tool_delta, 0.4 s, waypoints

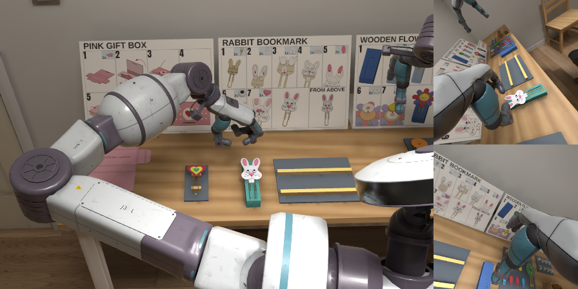R 461 756 1014, 0 100 0, 17 0 99, 119, tips 21 -14 152, 30 130 154, 6 130 155. L 46 915 983, 0 100 1, -99 0 -14, 15, tips 24 -33 133, 25 -83 136, 9 -54 92. Base. Camera 1049, -1 68 73, 100 1 0

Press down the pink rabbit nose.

R500500500 L489512482499501500523t497518514i497485511m500500500
